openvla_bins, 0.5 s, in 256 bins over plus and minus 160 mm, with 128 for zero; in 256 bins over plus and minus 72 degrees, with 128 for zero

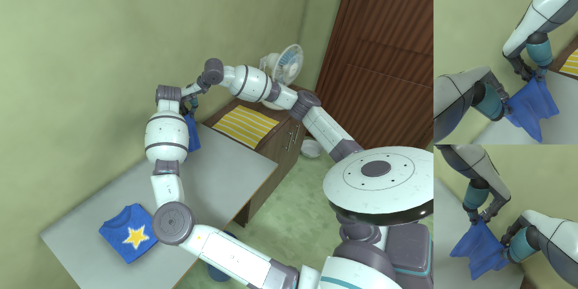R -136 -146 1218, -3 76 65, -95 -23 22, 0, tips 22 42 154, 33 63 155, 5 62 154. L -209 -91 1159, 3 71 71, 52 60 -61, 1, tips 21 -39 154, 29 -61 154, 4 -61 154. Camera 970, 0 -73 -69

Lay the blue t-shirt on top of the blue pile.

117 136 117 129 127 129 0 128 128 128 128 128 128 128 128 128 117 136 118 129 127 129 0 128 128 128 128 128 128 128 128 128
